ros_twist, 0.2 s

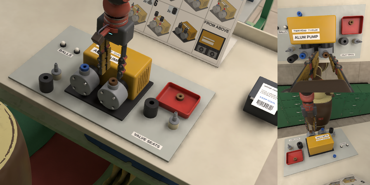R 492 -147 967, 0 1 -100, 5 -100 -1, 38. Camera -322 -680 1880, 61 33 -72, 55 -83 9

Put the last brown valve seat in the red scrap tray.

twist: {linear: {x: -0.011, y: -0.029, z: -0.075}, angular: {x: 0.01, y: 0.00, z: 0.00}}
gripper: {position: 0.038}
